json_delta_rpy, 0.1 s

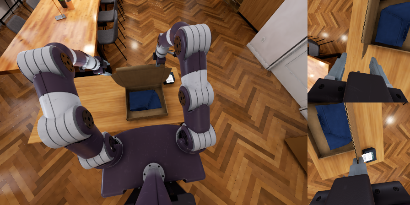R 586 -122 444, 27 9 -96, 96 0 27, 2. L 582 222 453, 48 -26 -84, -87 0 -50, 60. Base. Camera 6 -8 1010, 45 -7 -89, -14 -99 0

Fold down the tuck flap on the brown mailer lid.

{"right": {"position": {"x": 1.6, "y": 0.8, "z": 0.8}, "rotation": {"roll": 0.1, "pitch": -3.0, "yaw": 0.0}, "grip": 0.04}}
